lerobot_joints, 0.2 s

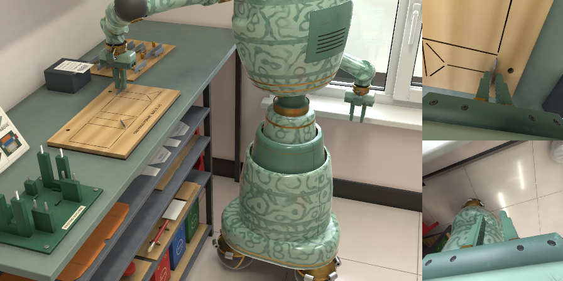R joints 34 -10 142 92 148 79 80, 3 -377 549, 1 1 -100, -87 -50 -1, 30. L joints 74 96 -96 114 99 -73 -14, 313 494 840, 0 1 -100, 82 57 1, 12. Torso joints 311. Base. Camera -1242 1246 1652, 69 -50 -52, -59 -80 -2
{"right_j1.pos": 33.8, "right_j2.pos": -9.6, "right_j3.pos": 141.9, "right_j4.pos": 91.8, "right_j5.pos": 147.9, "right_j6.pos": 79.2, "right_j7.pos": 79.8, "right_grip.pos": 27, "left_j1.pos": 74.2, "left_j2.pos": 95.9, "left_j3.pos": -95.9, "left_j4.pos": 114.1, "left_j5.pos": 99.1, "left_j6.pos": -73.0, "left_j7.pos": -14.1, "left_grip.pos": 11, "t1.pos": 310.8, "forward.pos": 0.0, "left.pos": 0.0, "turn_left.pos": 0.0}

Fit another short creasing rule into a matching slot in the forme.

{"right_j1.pos": 33.9, "right_j2.pos": -9.6, "right_j3.pos": 141.9, "right_j4.pos": 91.8, "right_j5.pos": 147.9, "right_j6.pos": 79.1, "right_j7.pos": 79.9, "right_grip.pos": 27, "left_j1.pos": 75.9, "left_j2.pos": 94.3, "left_j3.pos": -91.9, "left_j4.pos": 114.2, "left_j5.pos": 103.8, "left_j6.pos": -79.8, "left_j7.pos": -11.2, "left_grip.pos": 11, "t1.pos": 310.8, "forward.pos": -0.1, "left.pos": 0.0, "turn_left.pos": 0.0}
